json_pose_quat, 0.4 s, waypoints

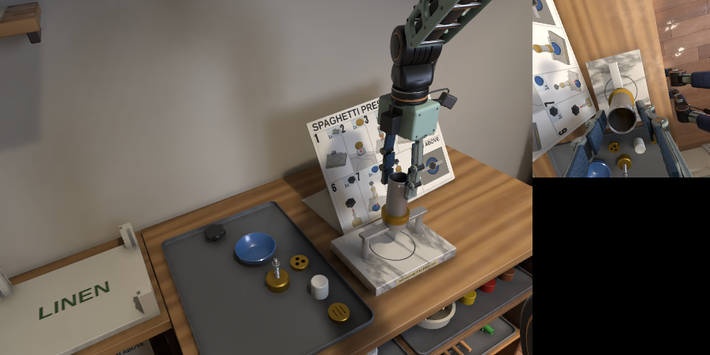R 475 -220 209, -1 1 -100, -100 0 1, 55. Base. Camera 1 288 679, 76 -33 -55, -46 -88 -10
{"arm": {"position": [0.475, -0.220, 0.209], "rotation": [0.000, -0.709, 0.706, 0.004], "gripper": 0.055}, "base": [0.000, 0.000, 0.000]}

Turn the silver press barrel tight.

{"arm": {"rotation": [0.000, -0.709, 0.705, 0.004], "gripper": 0.035}}
